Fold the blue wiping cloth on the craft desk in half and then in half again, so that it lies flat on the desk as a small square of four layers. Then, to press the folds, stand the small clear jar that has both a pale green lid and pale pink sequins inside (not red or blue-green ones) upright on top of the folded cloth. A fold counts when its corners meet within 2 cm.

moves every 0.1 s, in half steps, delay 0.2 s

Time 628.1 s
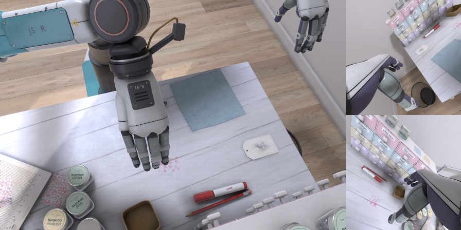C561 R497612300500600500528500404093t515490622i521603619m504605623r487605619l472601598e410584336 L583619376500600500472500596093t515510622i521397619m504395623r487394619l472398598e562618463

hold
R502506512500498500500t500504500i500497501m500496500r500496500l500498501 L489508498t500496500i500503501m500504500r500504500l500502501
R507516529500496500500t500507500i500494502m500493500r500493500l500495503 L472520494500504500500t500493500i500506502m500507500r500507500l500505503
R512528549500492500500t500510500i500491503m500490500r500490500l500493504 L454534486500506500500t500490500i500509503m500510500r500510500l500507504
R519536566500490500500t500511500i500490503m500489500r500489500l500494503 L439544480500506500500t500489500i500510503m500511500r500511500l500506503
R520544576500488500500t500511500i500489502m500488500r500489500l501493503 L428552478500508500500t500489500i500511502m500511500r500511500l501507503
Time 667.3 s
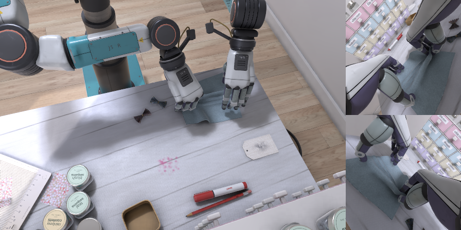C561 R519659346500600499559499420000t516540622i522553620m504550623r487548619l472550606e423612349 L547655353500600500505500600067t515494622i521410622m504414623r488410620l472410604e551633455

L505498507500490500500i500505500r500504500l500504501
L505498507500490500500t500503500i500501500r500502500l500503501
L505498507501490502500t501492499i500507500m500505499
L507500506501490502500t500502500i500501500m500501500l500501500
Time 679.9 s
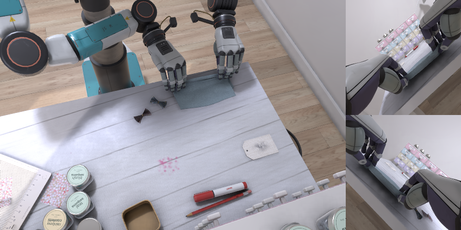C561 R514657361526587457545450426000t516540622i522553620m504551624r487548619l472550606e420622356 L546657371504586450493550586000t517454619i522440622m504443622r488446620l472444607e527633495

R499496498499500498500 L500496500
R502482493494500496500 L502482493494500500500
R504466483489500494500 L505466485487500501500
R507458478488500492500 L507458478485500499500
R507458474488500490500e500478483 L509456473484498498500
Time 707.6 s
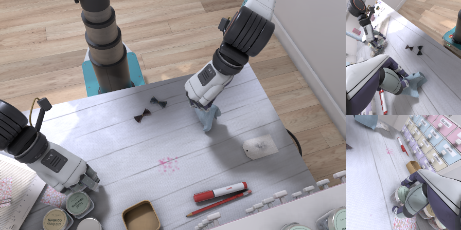C561 R452656293500600500588500452063t515508622i524587623m506587623r491531579l482532570e363589345 L527639335523597498592479533000t516460621i523446621m505448621r492471564l483469557e564605415

L492496497489500534500
L492498497487500533500
L492498495487500533500
L492498495487500533500
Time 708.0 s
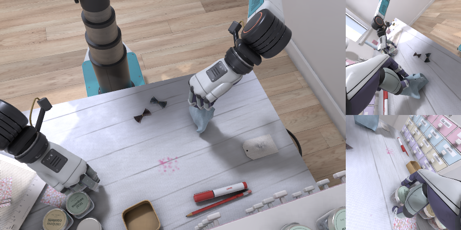C561 R452656293500600500588500452063t515508622i524587623m506587623r491531579l482532570e363589345 L524637333494599487594510534000t516460621i523446621m505448622r492471564l483469557e565609422

L492498495487500533500
L490500497489500532500
L492500497490500530500
L494500496490500525500
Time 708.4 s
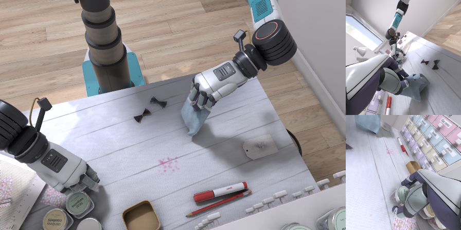C561 R452656293500600500588500452063t515508622i524587623m506587623r491531579l482532570e363589345 L522637332473594479589533532000t516460621i523446621m505448622r492471564l483469557e563614425

L497500497495500515500
hold
hold
hold
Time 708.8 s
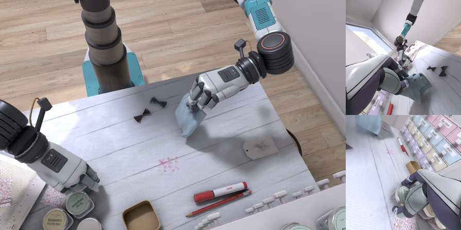C561 R452656293500600500588500452063t515508622i524587623m506587623r491531579l482532570e363589345 L520637331457586473581550530000t516460621i523446621m505448622r492471564l483469557e560619427

hold
hold
hold
hold
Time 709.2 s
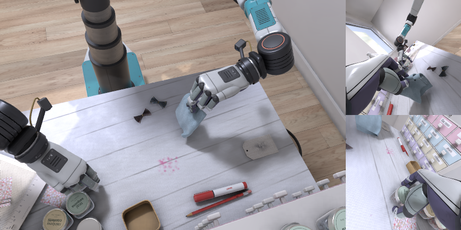C561 R452656293500600500588500452063t515508622i524587623m506587623r491531579l482532570e363589345 L520637331457586473581550530000t516460621i523446621m505448622r492471564l483469557e560619427

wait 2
L510516505
L523530509
L535532512
L544526515
L549524517
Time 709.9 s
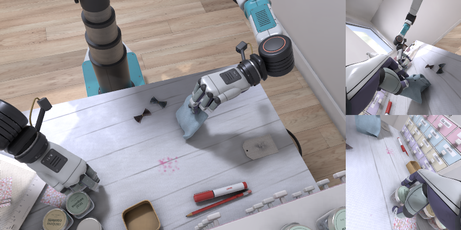C561 R452656293500600500588500452063t515508622i524587623m506587623r491531579l482532570e363589345 L523640332457586473581550530000t516460621i523446621m505448622r492471564l483469557e560620428

L550522519
L549522517
L549522517e508490503
L549524516
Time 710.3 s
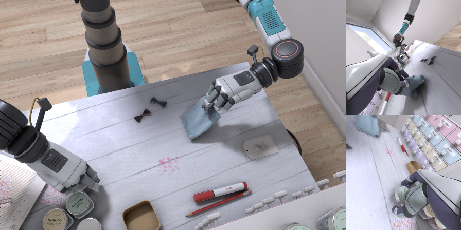C561 R452656293500600500588500452063t515508622i524587623m506587623r491531579l482532570e363589345 L534646336457586473581550530000t516460621i523446621m505448622r492471564l483469557e561620431

L549524516
L542524514
L535522512
L527520509
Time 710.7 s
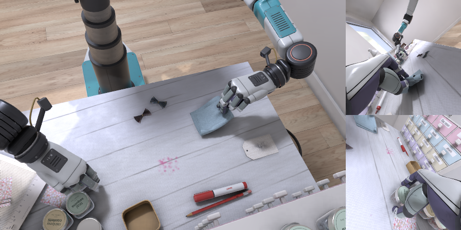C561 R452656293500600500588500452063t515508622i524587623m506587623r491531579l482532570e363589345 L544651339457586473581550530000t516460621i523446621m505448622r492471564l483469557e562618431

L520518507
L510510505
hold
L500500500
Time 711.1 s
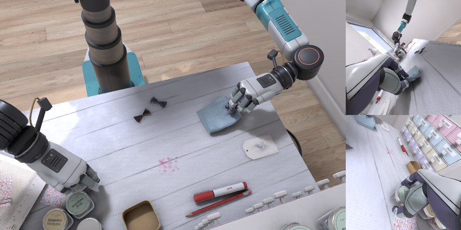C561 R452656293500600500588500452063t515508622i524587623m506587623r491531579l482532570e363589345 L551656341457586473581550530000t516460621i523446621m505448622r492471564l483469557e562618430

hold
L498496501
L491484499
L483474496
L480470493
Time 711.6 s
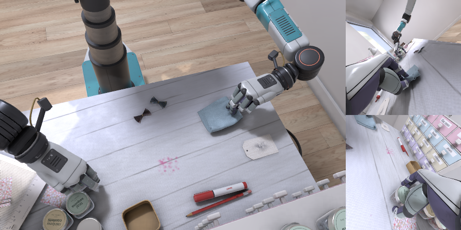C561 R453656293500600500588500452063t515508622i524587623m506587623r491531579l482532570e363589345 L551656341457586473581550530000t516460621i523446621m505448622r492471564l483469557e562618430

L478470493
L478474493
L479478495
L488486496
